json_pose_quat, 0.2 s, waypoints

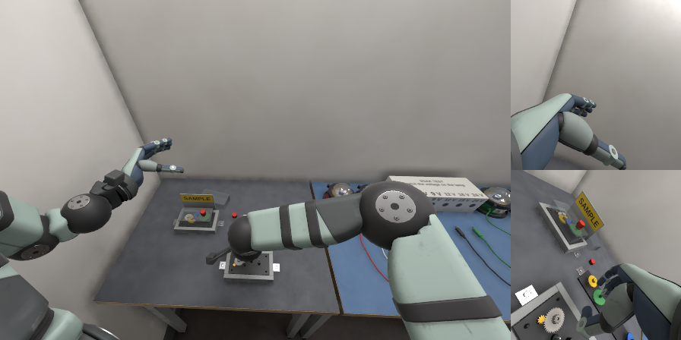R 411 152 70, 3 0 -100, 91 42 3, 27, tips 13 12 90, 13 66 92, 5 37 62, -8 34 55. L 445 332 337, 75 -62 -22, -66 -70 -26, 81, tips 13 10 103, 18 -89 104, 3 -89 105, -11 -90 102. Base. Camera 133 26 628, 72 21 -66, 28 -96 0
{"right": {"position": [0.411, 0.152, 0.070], "rotation": [0.014, 0.539, 0.842, 0.010], "gripper": 0.027, "thumb": [0.013, 0.012, 0.090], "index": [0.013, 0.066, 0.092], "middle": [0.005, 0.037, 0.062], "ring": [-0.008, 0.034, 0.055]}, "left": {"position": [0.445, 0.332, 0.337], "rotation": [0.129, 0.693, -0.362, 0.611], "gripper": 0.081, "thumb": [0.013, 0.010, 0.103], "index": [0.018, -0.089, 0.104], "middle": [0.003, -0.089, 0.105], "ring": [-0.011, -0.090, 0.102]}, "base": [0.000, 0.000, 0.000]}

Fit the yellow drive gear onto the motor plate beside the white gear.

{"right": {"position": [0.457, 0.162, 0.071], "rotation": [0.004, 0.521, 0.854, 0.006]}, "left": {"position": [0.445, 0.332, 0.336]}}
